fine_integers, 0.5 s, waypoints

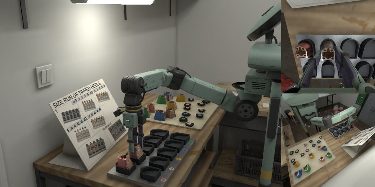R 574 453 936, 0 0 -100, 1 -100 0, 40. Base. Camera 82 1337 1451, 44 -85 -29, -89 -46 -2
57439,45285,93637,-31407,-131,36,3958,0,0,0

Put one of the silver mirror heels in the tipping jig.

57448,45308,92506,-31393,-278,24,5677,2,0,0
